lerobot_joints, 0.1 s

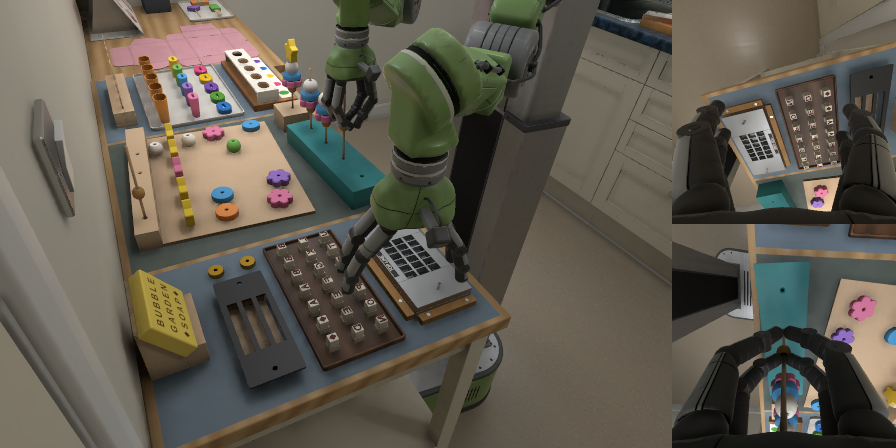R joints -48 -42 63 93 116 153 155, 262 9 146, -1 0 -100, 99 16 -1, 0, tips 18 -8 146, 18 8 146, -18 8 146, -18 -10 146. L joints 40 -32 74 68 124 142 -107, 347 424 148, 0 0 -100, 98 -18 0, 126, tips 18 74 147, 18 -74 147, -18 -74 147, -18 74 147. Torso joints 846. Base. Camera 581 799 576, -27 -72 -64, -94 34 2
{"right_j1.pos": -48.4, "right_j2.pos": -41.9, "right_j3.pos": 63.3, "right_j4.pos": 93.0, "right_j5.pos": 116.0, "right_j6.pos": 152.9, "right_j7.pos": 154.9, "right_grip.pos": 0, "right_thumb_x.pos": 18.3, "right_thumb_y.pos": -8.1, "right_thumb_z.pos": 145.6, "right_index_x.pos": 18.4, "right_index_y.pos": 7.6, "right_index_z.pos": 145.6, "right_middle_x.pos": -18.4, "right_middle_y.pos": 8.5, "right_middle_z.pos": 146.2, "right_ring_x.pos": -18.4, "right_ring_y.pos": -10.1, "right_ring_z.pos": 146.1, "left_j1.pos": 40.4, "left_j2.pos": -32.0, "left_j3.pos": 74.1, "left_j4.pos": 67.9, "left_j5.pos": 124.3, "left_j6.pos": 142.4, "left_j7.pos": -106.7, "left_grip.pos": 100, "left_thumb_x.pos": 18.4, "left_thumb_y.pos": 74.0, "left_thumb_z.pos": 146.6, "left_index_x.pos": 18.4, "left_index_y.pos": -74.1, "left_index_z.pos": 146.5, "left_middle_x.pos": -18.4, "left_middle_y.pos": -74.1, "left_middle_z.pos": 146.5, "left_ring_x.pos": -18.4, "left_ring_y.pos": 74.1, "left_ring_z.pos": 146.5, "t1.pos": 846.1, "forward.pos": 0.0, "left.pos": 0.0, "turn_left.pos": 0.0}

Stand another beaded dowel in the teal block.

{"right_j1.pos": -47.1, "right_j2.pos": -42.5, "right_j3.pos": 62.2, "right_j4.pos": 94.4, "right_j5.pos": 116.8, "right_j6.pos": 151.9, "right_j7.pos": 154.4, "right_grip.pos": 10, "right_thumb_x.pos": 18.3, "right_thumb_y.pos": -14.1, "right_thumb_z.pos": 146.9, "right_index_x.pos": 18.4, "right_index_y.pos": 14.6, "right_index_z.pos": 146.6, "right_middle_x.pos": -18.4, "right_middle_y.pos": 14.3, "right_middle_z.pos": 146.6, "right_ring_x.pos": -18.4, "right_ring_y.pos": -15.1, "right_ring_z.pos": 146.1, "left_j1.pos": 40.4, "left_j2.pos": -32.0, "left_j3.pos": 74.1, "left_j4.pos": 67.9, "left_j5.pos": 124.2, "left_j6.pos": 142.4, "left_j7.pos": -106.7, "left_grip.pos": 100, "left_thumb_x.pos": 18.4, "left_thumb_y.pos": 74.0, "left_thumb_z.pos": 146.6, "left_index_x.pos": 18.4, "left_index_y.pos": -74.1, "left_index_z.pos": 146.5, "left_middle_x.pos": -18.4, "left_middle_y.pos": -74.1, "left_middle_z.pos": 146.5, "left_ring_x.pos": -18.4, "left_ring_y.pos": 74.1, "left_ring_z.pos": 146.5, "t1.pos": 846.2, "forward.pos": 0.0, "left.pos": 0.0, "turn_left.pos": 0.0}
